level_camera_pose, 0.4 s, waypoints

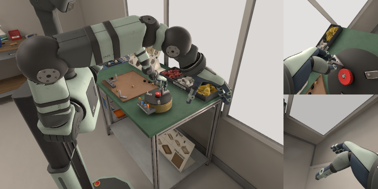R 164 304 425, 0 100 0, 100 0 6, 81, tips 13 -10 103, 18 89 104, 3 89 105, -11 90 102. L 93 636 1038, 2 100 2, -87 3 -50, 7, tips 13 -29 104, 20 -50 105, 5 -49 105, -8 -36 47. Base. Camera 762, -4 54 84, 100 7 0
R541576356500600500600500506081t500500500i500500500m500500500r500500500 L523659510502600502413503450007t500500500i500500500m500500500r500500500 B500500500

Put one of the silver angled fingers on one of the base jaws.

Lt500501500i500499500m500499500
